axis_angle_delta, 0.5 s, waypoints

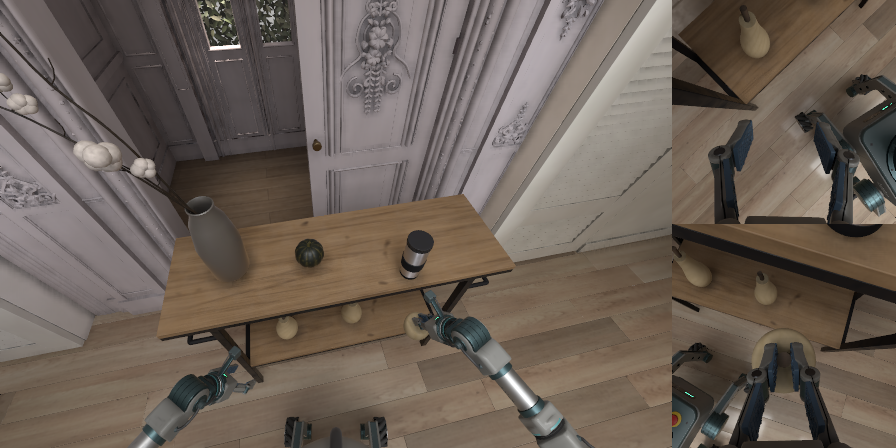R 453 -263 442, 50 27 -82, 52 -85 4, 13. L 313 285 353, 37 -26 -89, -56 -83 1, 66. Base. Head 0 49. Camera 109 0 1306, 65 0 -76, 0 -100 0

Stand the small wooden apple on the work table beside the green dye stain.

right position: 0.3 2.2 10.3; rotation: -0.25 0.09 0.96 0.8; gripper: 0.1
left position: 0.0 0.0 0.1
base: 0.0 0.0 0.0
